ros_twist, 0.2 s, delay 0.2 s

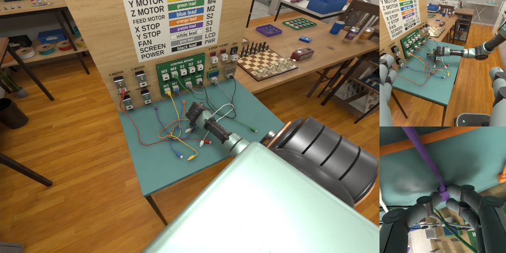R 545 -540 20, 45 -60 -65, 88 42 23, 5, tips 0 -10 144, 12 13 147, -12 12 147. L 431 127 494, 0 -96 -29, -100 0 0, 126, tips 0 75 145, 12 -74 147, -12 -74 147. Base. Camera 108 -52 686, 45 -42 -78, -68 -73 0

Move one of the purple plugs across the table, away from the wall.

right_twist: {linear: {x: -0.013, y: 0.062, z: 0.084}, angular: {x: 0.06, y: 0.07, z: -0.13}}
right_gripper: {position: 0.000}
right_thumb: {thumb_x: 0.000, thumb_y: 0.000, thumb_z: 0.000}
right_index: {index_x: 0.000, index_y: 0.000, index_z: 0.000}
right_middle: {middle_x: 0.000, middle_y: 0.000, middle_z: 0.000}
left_twist: {linear: {x: 0.001, y: -0.002, z: 0.000}, angular: {x: 0.00, y: 0.00, z: 0.00}}
left_gripper: {position: 0.126}
left_thumb: {thumb_x: 0.000, thumb_y: 0.000, thumb_z: 0.000}
left_index: {index_x: 0.000, index_y: 0.000, index_z: 0.000}
left_middle: {middle_x: 0.000, middle_y: 0.000, middle_z: 0.000}
cmd_vel: {linear: {x: 0.000, y: 0.000}, angular: {z: 0.00}}
